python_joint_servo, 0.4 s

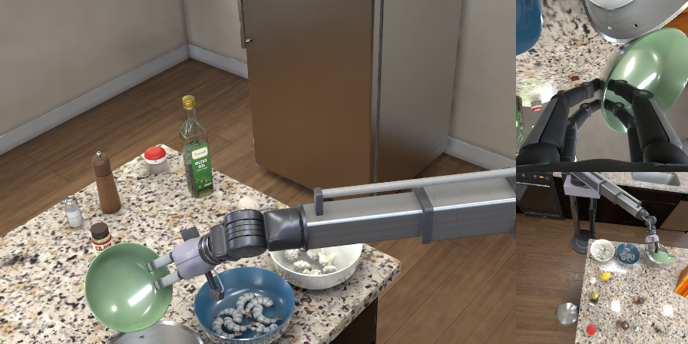R joints -48 144 184 -31 -47 -24, 773 665 206, 74 26 -62, -6 94 32, 0, tips 18 -6 145, 18 7 145, -18 7 146, -18 -7 146. Torso joints 943. Camera -119 1272 1177, 58 -58 -58, -74 -67 -6
arm.servo_j([-0.838, 0.144, 0.184, -0.544, -0.813, -0.422])
arm.gripper.move(0.000)
arm.move_thumb(0.018, -0.006, 0.145)
arm.move_index(0.018, 0.007, 0.145)
arm.move_middle(-0.018, 0.007, 0.146)
arm.move_ring(-0.018, -0.007, 0.146)
torso.move(0.943)

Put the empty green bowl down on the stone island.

arm.servo_j([-0.735, 0.141, 0.181, -0.115, -0.778, -0.464])
arm.move_thumb(0.018, 0.020, 0.130)
arm.move_index(0.019, -0.030, 0.119)
arm.move_middle(-0.017, -0.031, 0.118)
arm.move_ring(-0.017, 0.032, 0.114)
